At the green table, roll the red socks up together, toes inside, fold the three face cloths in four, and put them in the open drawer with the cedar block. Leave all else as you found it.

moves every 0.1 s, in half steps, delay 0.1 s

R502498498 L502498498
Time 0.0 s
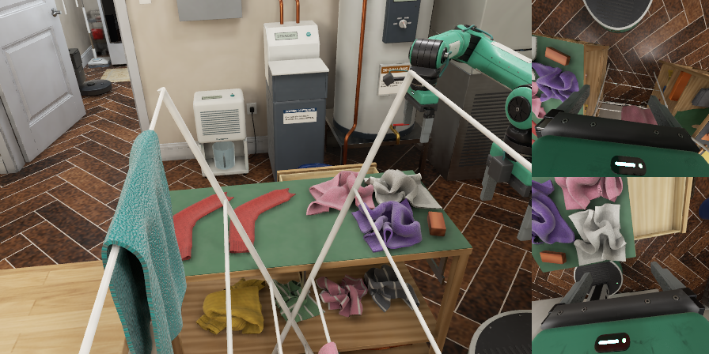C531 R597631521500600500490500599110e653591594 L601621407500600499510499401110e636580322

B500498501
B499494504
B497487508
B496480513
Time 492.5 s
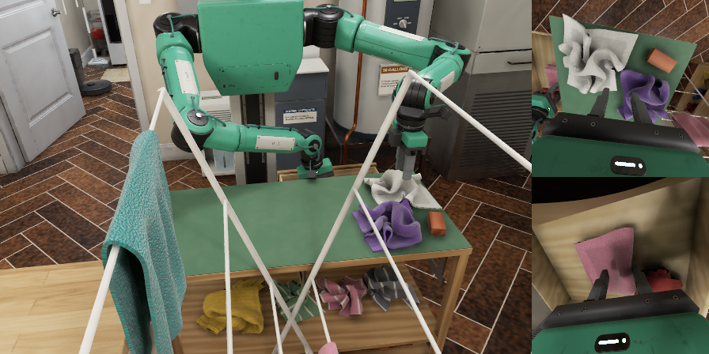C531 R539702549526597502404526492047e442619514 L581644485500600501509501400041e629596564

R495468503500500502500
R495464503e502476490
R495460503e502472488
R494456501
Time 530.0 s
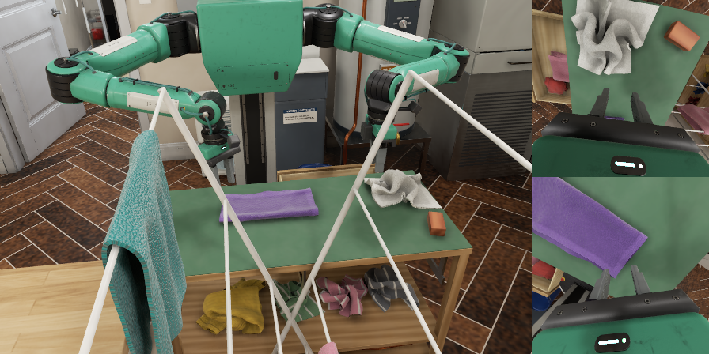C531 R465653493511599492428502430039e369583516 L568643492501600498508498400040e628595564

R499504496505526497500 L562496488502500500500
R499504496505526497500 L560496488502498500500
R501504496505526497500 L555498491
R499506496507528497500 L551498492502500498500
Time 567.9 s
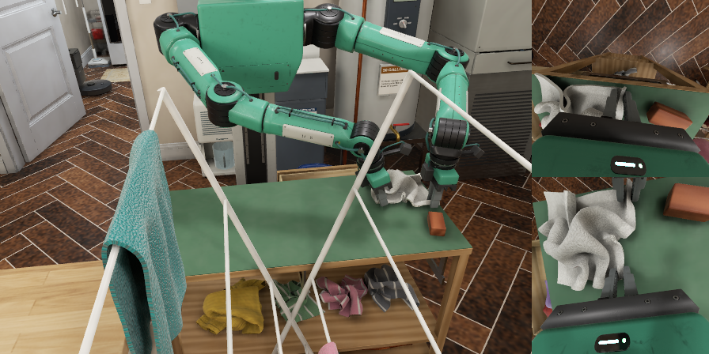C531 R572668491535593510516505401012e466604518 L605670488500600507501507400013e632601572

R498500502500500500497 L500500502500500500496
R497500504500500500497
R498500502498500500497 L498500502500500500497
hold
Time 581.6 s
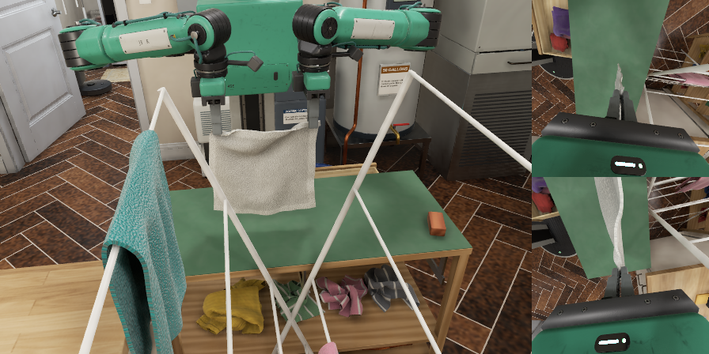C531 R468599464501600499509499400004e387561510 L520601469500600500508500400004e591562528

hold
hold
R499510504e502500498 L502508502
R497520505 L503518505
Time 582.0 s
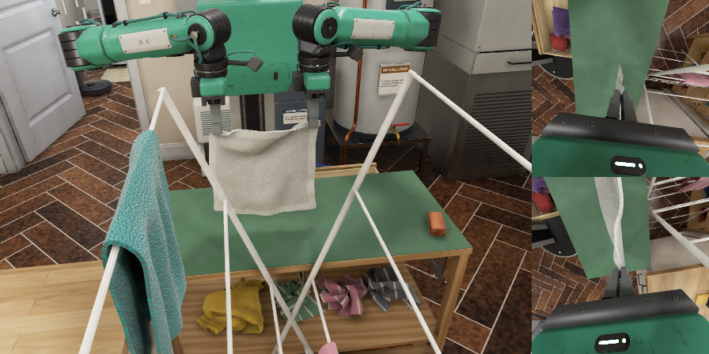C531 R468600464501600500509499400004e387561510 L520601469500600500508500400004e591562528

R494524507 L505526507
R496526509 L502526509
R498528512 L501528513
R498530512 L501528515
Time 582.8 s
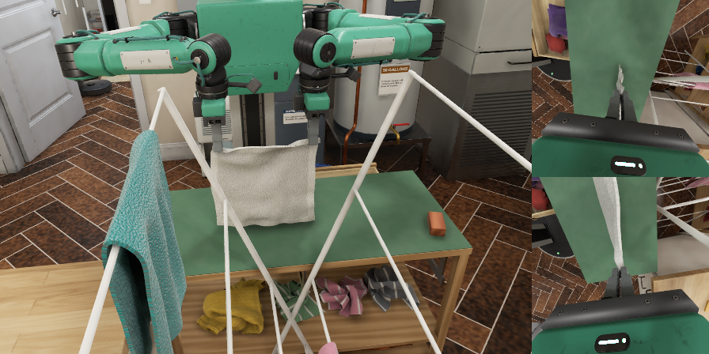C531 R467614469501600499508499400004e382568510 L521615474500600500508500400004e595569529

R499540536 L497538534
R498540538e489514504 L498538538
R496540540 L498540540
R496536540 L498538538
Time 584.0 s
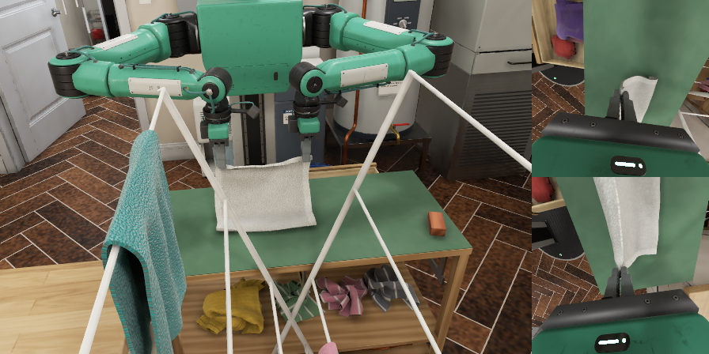C531 R465638494501600499508499400004e373580514 L519639499500600500508500400004e604582535

R497524542 L496524540e507508506
R497524542 L497524542
R496522540 L498520540
R496518538e495508503 L498520538
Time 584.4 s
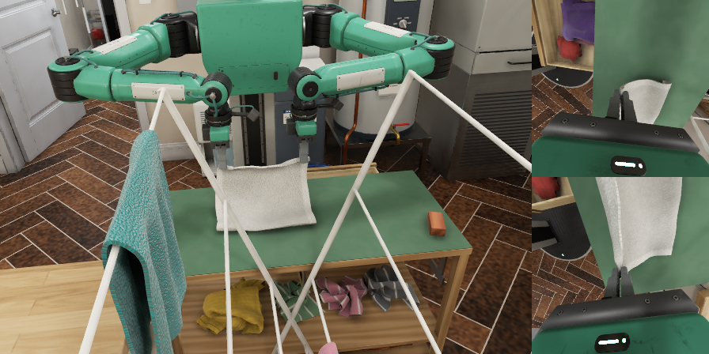C531 R464644503500600499508499400004e372583515 L518645507500600500508500400004e606584536

R497516536e495504503 L497516536e505520505
R497514534 L495514534e498570510
R497514532 L497514532500500498500e494626521
R499514536 L499516536e490640531
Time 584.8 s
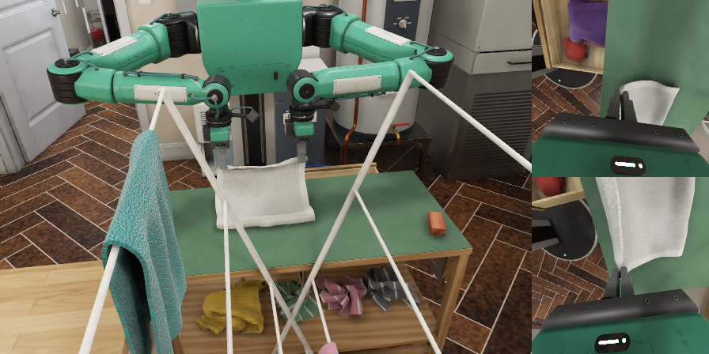C531 R463647510500600499508499400004e371584516 L517648515500600500508500400004e606599539

R498514538 L498514538e483618531
R496512540 L498512538e481600533
R497508532 L498508530e485572525
R499504516 L499504516e491536513
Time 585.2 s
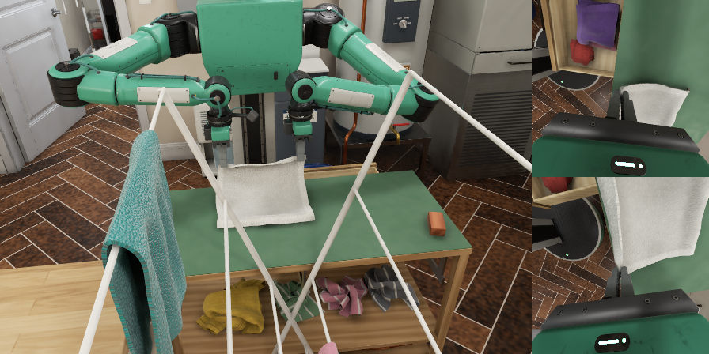C531 R463650517500600499508499400004e370586516 L517651522500600500508500400004e603621546

hold
hold
hold
hold
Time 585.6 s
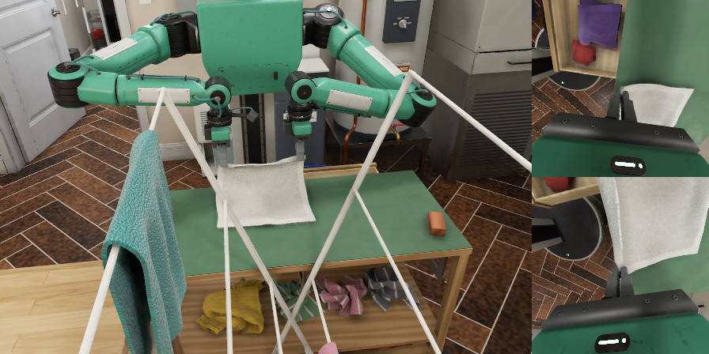C531 R463651518500600500508500400004e370586516 L517651522501600500508500400004e602622546

R500490490502500500500 L500492490e504480491
R501484476 L502486478502498500500e506462483
R502484470504500501500 L502484472504498501500e504464482
R502488472504500501500 L502486470504500501500
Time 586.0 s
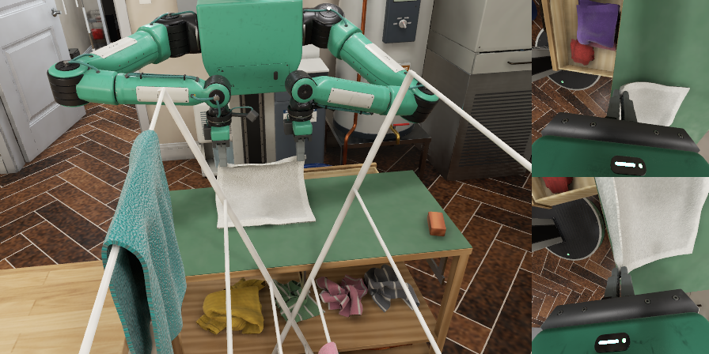C531 R463648513500600502508502400004e370585516 L517649518501600502509502400004e603616544

R502488472504500499500 L502488472504500501500e497474485
R502490472504500499500 L502490472506500501500e501466484
R502492472504500501500 L502492470506500501500e499476487
R502494472506500501500 L502494470504500501500e490486488
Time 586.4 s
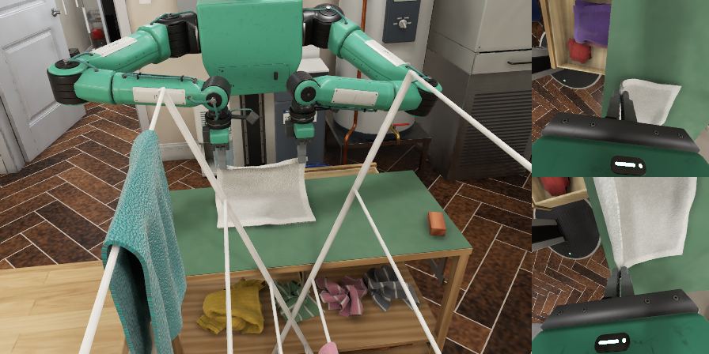C531 R463647507500600505509505401004e371584515 L517648511500600506509506401004e603611541

R502496472506500501500 L502496472504500501500
R500498471506500501500 L502498472506500501500
R500502471506500501500 L502500472506500501500
R500504469506500501500 L502504470508500500500e489484485
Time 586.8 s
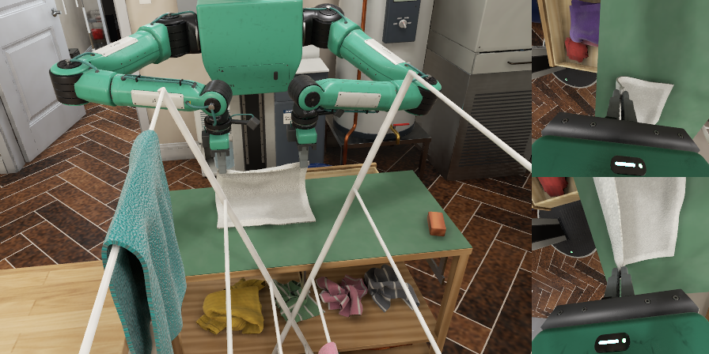C531 R464646500500599510509510401004e373584514 L518648504499599511508511401004e601609539

R502506470508500500500 L503508468508500500500e490472482
R503510468508500500500 L503508468508498502500e489480485
R500512469508500502500 L503510468508498502500
R500512471508500502500 L502512470510500500500
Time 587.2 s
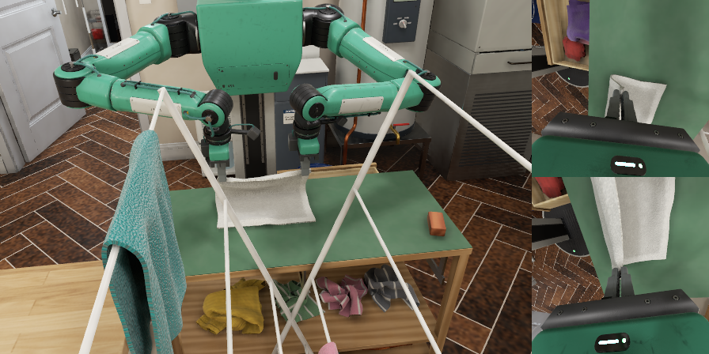C531 R464649492499599517509517402004e376585513 L519650497499599517509517402004e598606536

R502514472508500502500 L502516472508500500500
R501516474508502502500 L502516472508500502500
R501516476508502502500 L501516474508500502500
R501516476508500500500 L501516478508500500500
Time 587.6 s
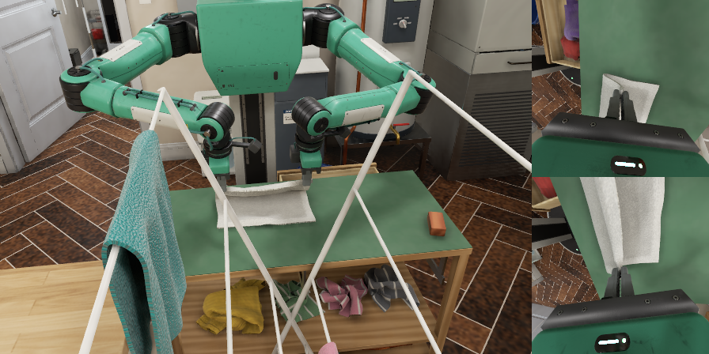C531 R464652486498597523508523403004e380588511 L519654490498597524509524403004e594607533

R501516478506500499500 L502518480506500499500
R500518480506500501500 L502520480506500501500
R502522482506500501500 L502522480506500501500
R502524482506500501500 L502522480506500501500
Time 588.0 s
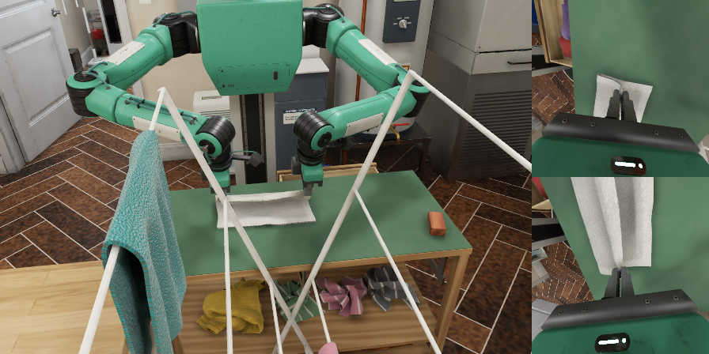C531 R465657481498596528508528404004e384591510 L519658485498596529508529405004e590608531

R499526484506500501500 L500524482506500501500
R499528484506500501500 L499526484504500499500
R499530485504500501500 L501528486504500499500
R500528488504500501500e524514495 L500528488504500501500
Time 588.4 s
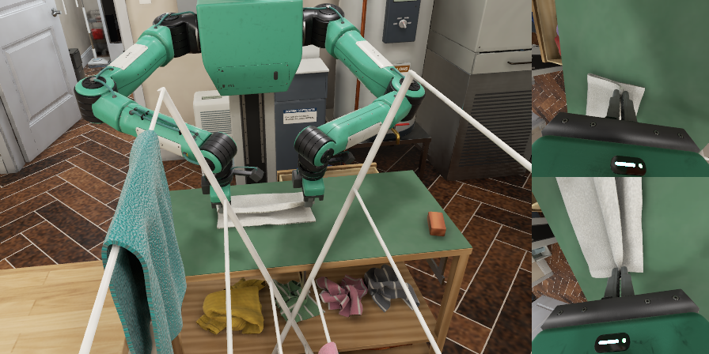C531 R465664477498595532508532406004e388595509 L519664481498594533508533406004e586610530

R501516494e517506495 L501518494
Re509502498 L500504500502500500500
L500498502
hold
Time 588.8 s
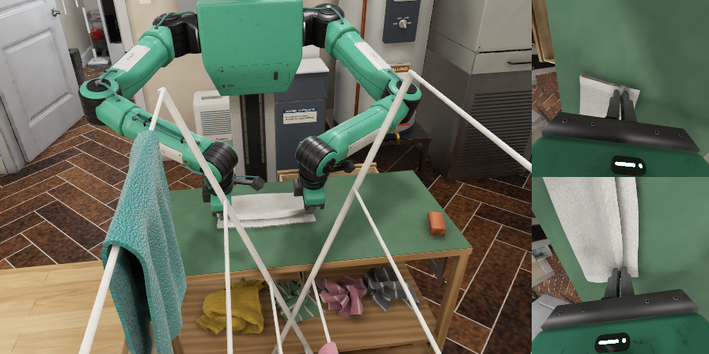C531 R465666476497594533508533406004e390595509 L519667480497594534508534406004e585611530

L500498502500500500507
hold
R498498500 L502498500500500500510
R498498500500500498504 L500496498500500500503
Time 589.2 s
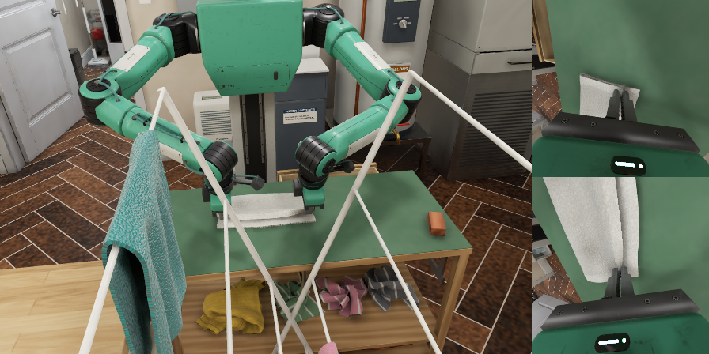C531 R465666476497594533508533406004e390595509 L520667480497594534508534406015e585611530

R498496498500500498509 L500496498500500500497
R498496498 L500496498500500500507
R501496496500500502511 L501496496500500500516
R501494494 L501494494
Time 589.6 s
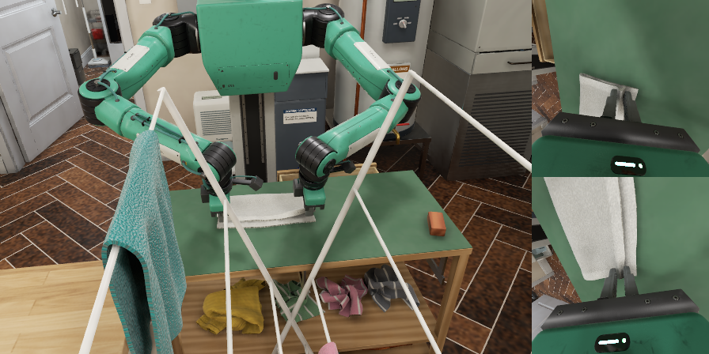C531 R464666475498594533508534406024e390595509 L520666479497594534508535407024e584610529

R502494492500500500509 L501494494500500500509
R501492494 L501492494
R501492496500500500504 L499492494500500500505
R501490496 L499490496
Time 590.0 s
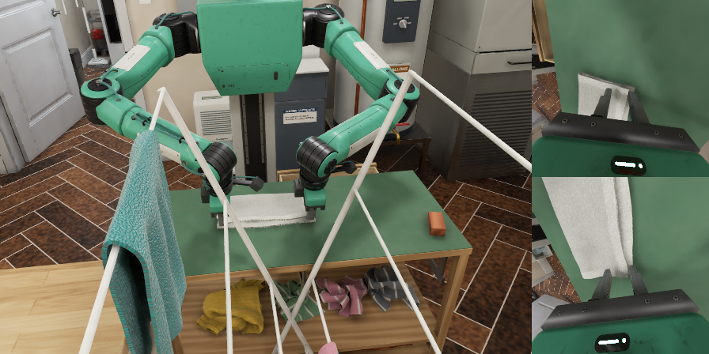C531 R465664473498594534508534406037e391594508 L520665477497594535508535407038e583609528

R500490498500500500504 L500490500498500500503
R500488500498500500500 L502486500
R500484502496500499500 L502484502496500499500
R498478502494500499500 L500480502494502501500
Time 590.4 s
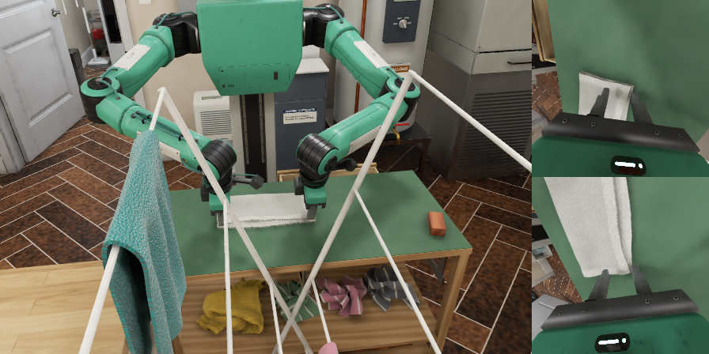C531 R465662472498595533508533406041e390593508 L520663477498594533508533406041e584608528

R498476502492500500504 L502478502492502500504
R497474504492500500500 L502474500492502500500
R497470504490500498500 L502472500490502500500
R495468503488500498500e485474501 L502470502488502500500
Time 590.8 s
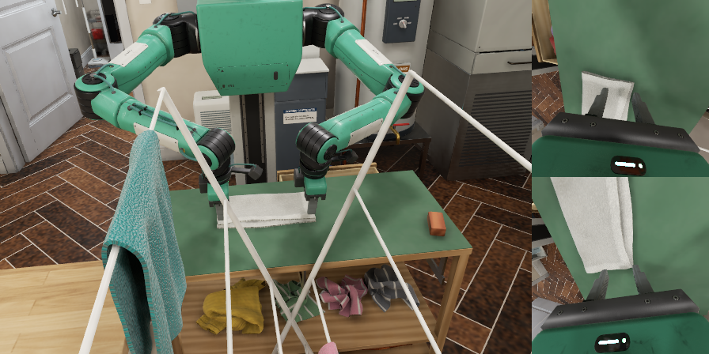C531 R464657472499596526508526404045e387590509 L520658476498596527506527404045e586606529

R495464505488500500500e487476501 L501466504488504500500
R497472505492500500500e494488501 L501474504492502500500
hold
hold
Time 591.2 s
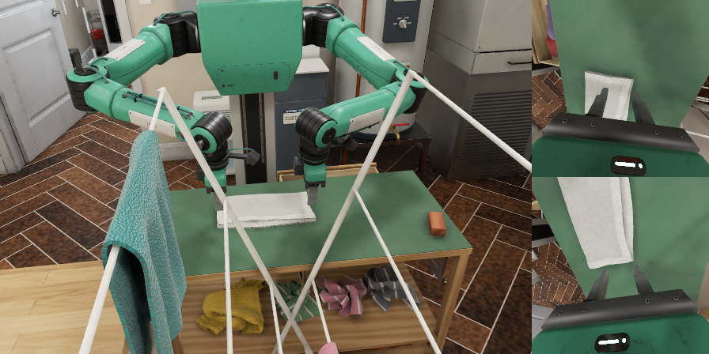C531 R463651473499598520508520402045e384586510 L520653477498598521505521402045e589604529

hold
R497496505500500500505 L499498504500502500500
R487486514498500500500 L500496508497512504500
R476478519494500499509 L500498510494522507500
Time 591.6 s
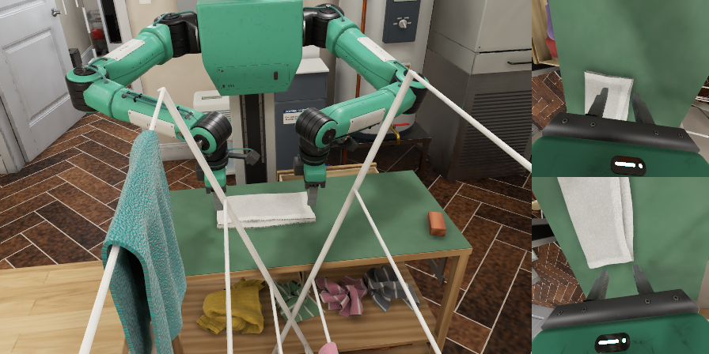C531 R462650474499598520508520402050e383586510 L520653477498598520501520402045e590604530

R471474523494500499500 L500498510494524509500
R471474523496500499504 L500498510494526509497
R471474523496500499500 L500500510492526509500
R468476524496500501504 L500500510492526509500
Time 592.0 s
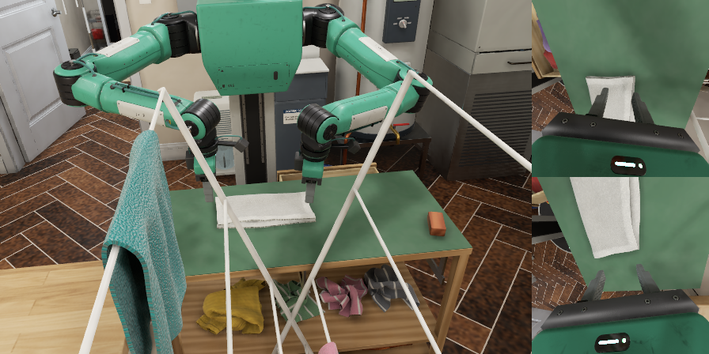C531 R456645478500599516508516402058e374583514 L520653479495599516481515403042e593604532

R466476526496500501500 L500498510493526507500
R468478526496500499504 L500498510495526505500
R466480526496500499500 L498500510495526505500
R466482526496500499504 L500500510493526505500
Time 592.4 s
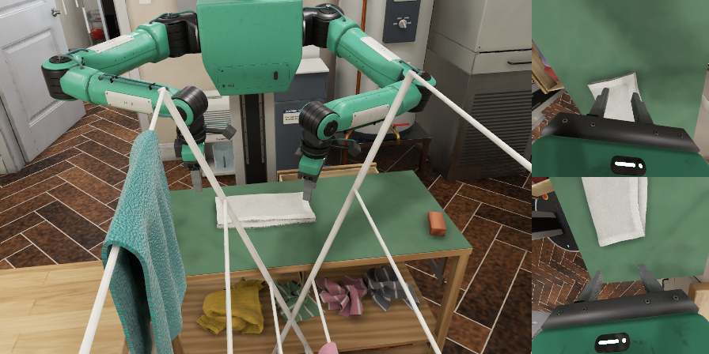C531 R448641483500599512508512401066e365581519 L520653481493599513461509408042e595605533

R466484528496500499500e465484523 L500500510493526505500
R466484528496500501503e467486524 L500498510493526505497e502508502
R465486530 L500498508495526505497e507498506
R465486530498500500504 L500498508495526505500
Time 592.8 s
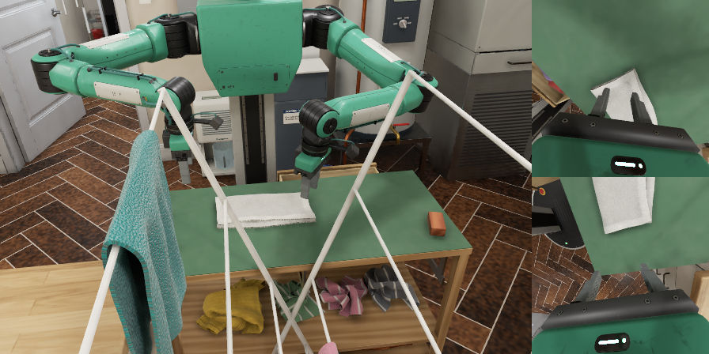C531 R441637489500600509508509401073e357578525 L520653482492599509443503418039e597605535

R463488529496500499500 L500500510495526505500
R461488529496500499503 L500500510495526505500
R463488531 L500500510493526505500
R463488531498500500504 L500502510493526503500
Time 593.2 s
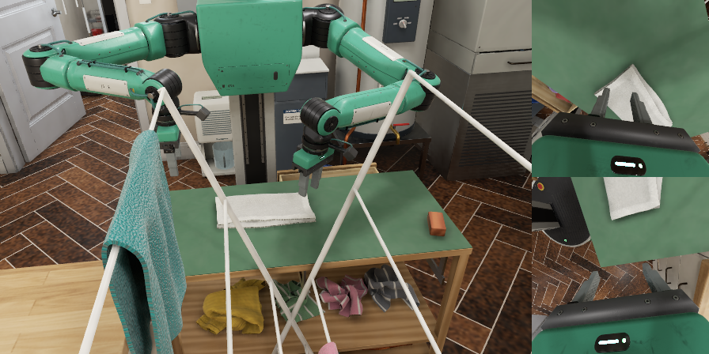C531 R432635495500600507508507401080e348578533 L520654484490599507428498430039e600605536

R461488531496500499500 L500504510495526503500
R461488533496500501503 L500506508495526503500
R460490535 L500506508493526503500
R460490535498500500503 L500508508493526503500
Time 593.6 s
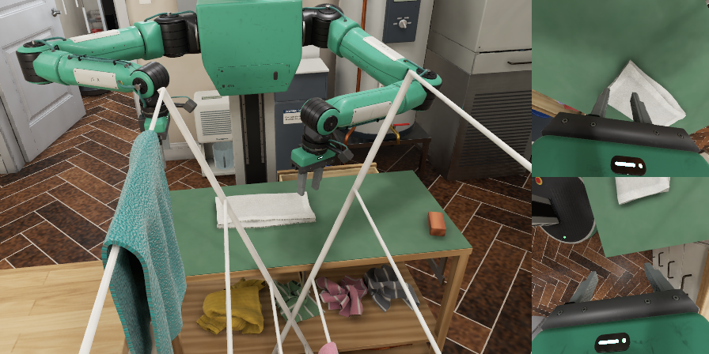C531 R423633502500600504508504400087e340577542 L519655485490599505416494446039e601605537

R458490534498500500500 L500508510493526503500
R458492534498500500504 L500508510493526503500
R458492534498500500500 L500510508493526503500
R458494536498500500503 L500512508494526501500
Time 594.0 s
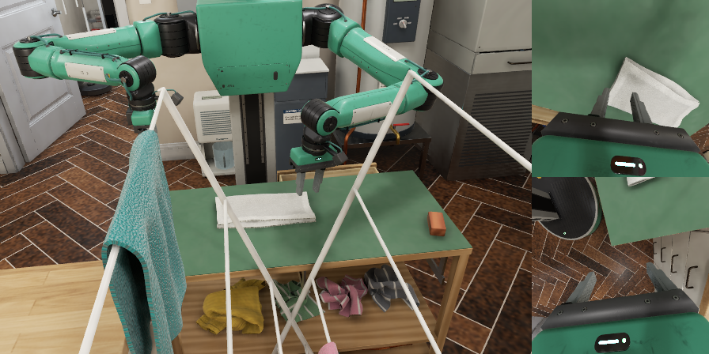C531 R414632509501600502508502400094e332577554 L519658487488599502407490465039e602606539

R458494536498500502500 L502512509494526501500
R456494536498500502500 L500510508494526501500
R455496538498500500500 L501510506494526501500
R460498537498500500500 L501510506494524501500
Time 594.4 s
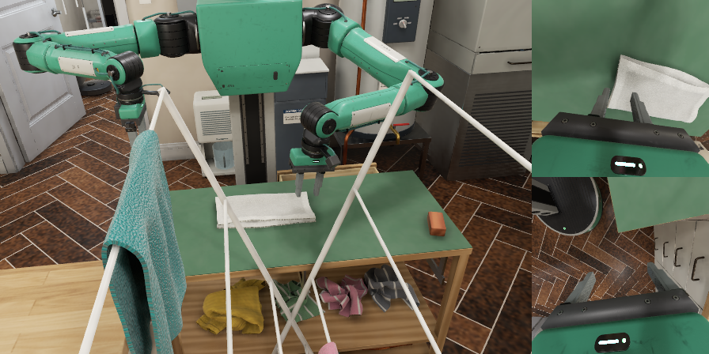C531 R404631516501600500508500400097e326577568 L519660488488599500402489484039e603607540

R475498523 L501506506496516499500
R494498509500500500503 L501502504
R502498500
hold
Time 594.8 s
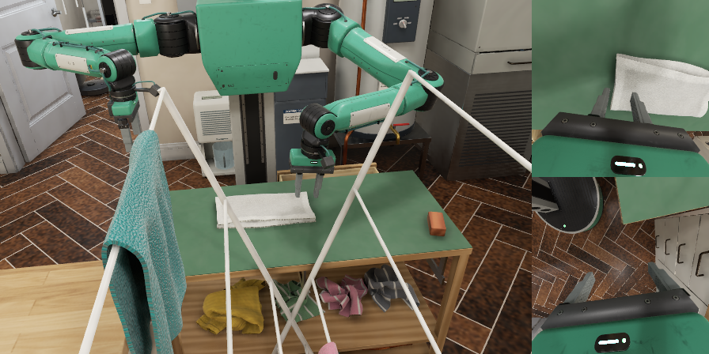C531 R400631519501600500508500400100e324578574 L519662489489599500401489492039e604607540

hold
hold
hold
hold
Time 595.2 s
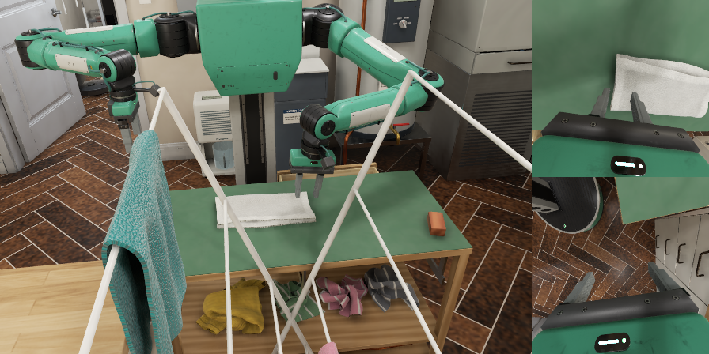C531 R400631519501600500508500400100e324578574 L519661489489599500401489492039e604607540

L504498501
hold
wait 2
L500514500
L496528499
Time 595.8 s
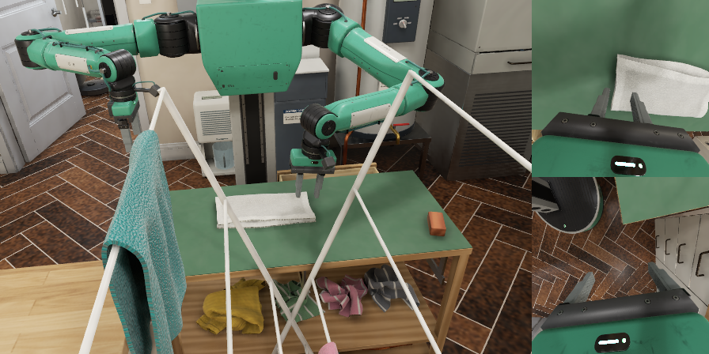C531 R400631519501600500508500400100e324578574 L519662489489599499401489492039e603608540

L498530500
L500524500
L502518500
L502514502
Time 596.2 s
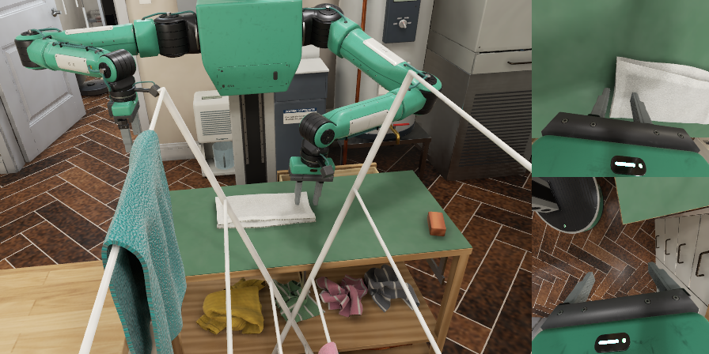C531 R400631519501600500508500400100e324578574 L519668488489599500401489492039e602610540

L502508502
L502504502
L502502502
L502502502500500502495
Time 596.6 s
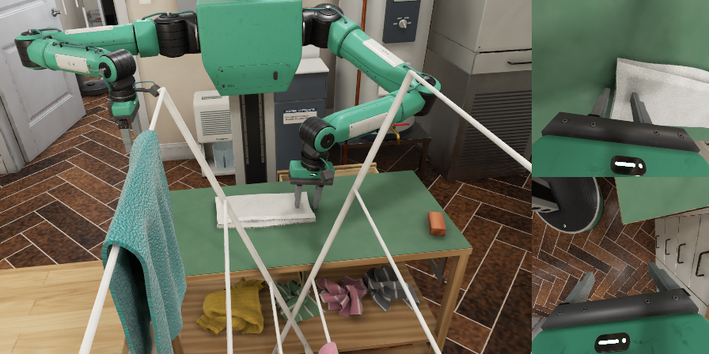C531 R400631519501600500508500400100e324578574 L519670488489599500401489492039e602611540

L500502502
L497500504500500502496
hold
L498500502500500502496
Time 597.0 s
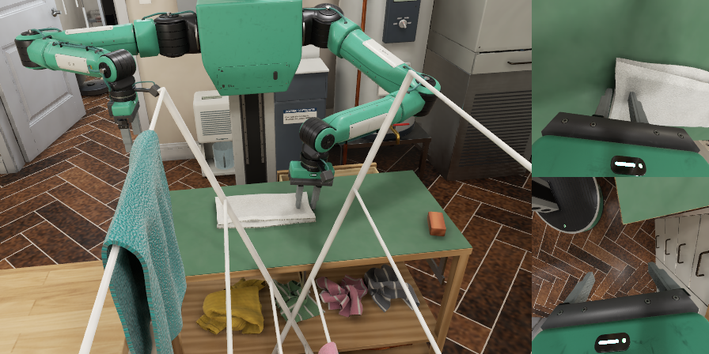C531 R400631519501600500508500400100e324578574 L518670488487599499401487492030e602611541

L496500501499500504500
L498498502499500504497
L498498502499500504500
L496500501499500506496
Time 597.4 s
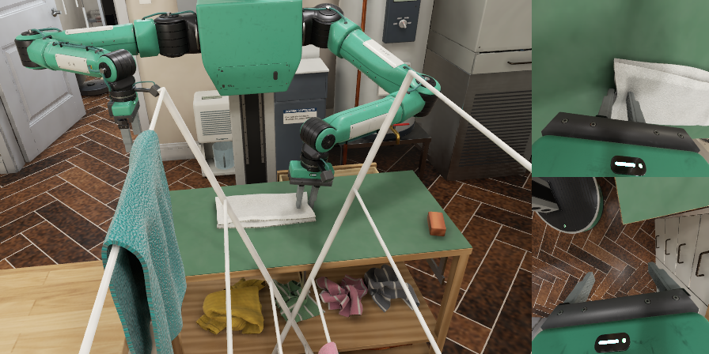C531 R400631519501600500508500400100e324578573 L517670488485599499401485492023e603612541

L496500501499500506500
L498500502499500504500
hold
L498500502
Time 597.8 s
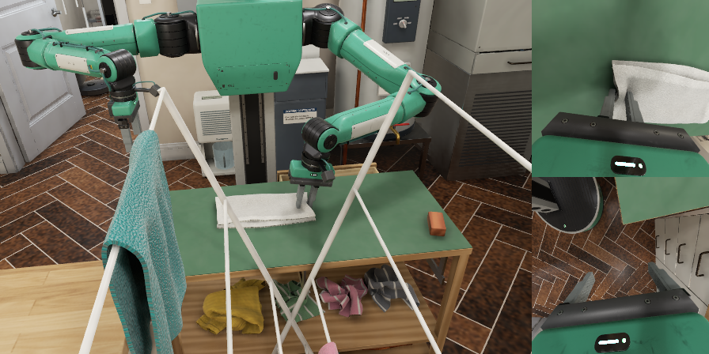C531 R400631519501600500508500400100e324578573 L517670488482598498402482492019e603612542

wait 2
L500500502500500502496
L498500502
L496500501500500500493
hold
